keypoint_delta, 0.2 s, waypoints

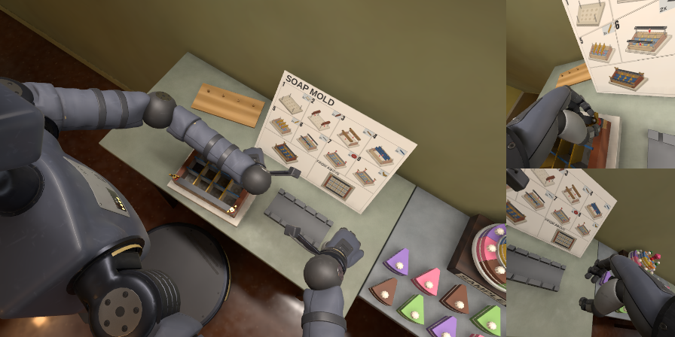R 205 855 131, -1 100 0, 75 1 66, 36, tips 15 21 125, 24 72 126, 6 72 126, -10 40 66, -21 39 59. L 16 961 388, 0 100 0, 11 0 -99, 8, tips 15 -30 124, 15 -64 125, 6 -43 74, -10 -40 66, -21 -39 60. Base. Camera 1054, 1 93 38, 100 -1 0

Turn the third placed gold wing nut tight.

R500500500t500500500i500500500m500500500r500500500l500500499 L500500500500500504501500495t500497500i500503500m500500499r500500500l500500500 B500500500
